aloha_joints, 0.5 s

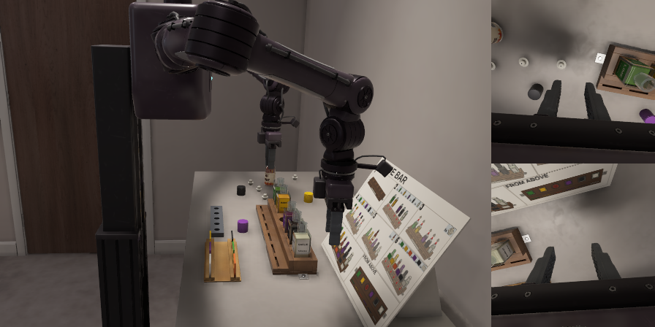R joints 110 78 -127 112 -72 -3 -48, 386 -376 1058, 0 0 -100, -15 -99 0, 50. L joints 88 70 -114 122 -68 -14 -34, 346 285 1013, 0 0 -100, 12 -99 0, 32. Torso joints 915. Base. Camera 137 -1172 1432, 8 96 -27, 100 -8 3
[1.535, 1.224, -1.987, 2.133, -1.188, -0.249, -0.586, 0.29, 1.912, 1.354, -2.215, 1.962, -1.256, -0.051, -0.844, 0.46, 0.915, 0.000, 0.000, 0.000]

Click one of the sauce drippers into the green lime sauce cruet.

[1.408, 1.447, -2.040, 1.956, -0.980, -0.250, -0.888, 0.29, 1.911, 1.351, -2.215, 1.960, -1.256, -0.051, -0.844, 0.46, 0.915, 0.000, 0.000, 0.000]
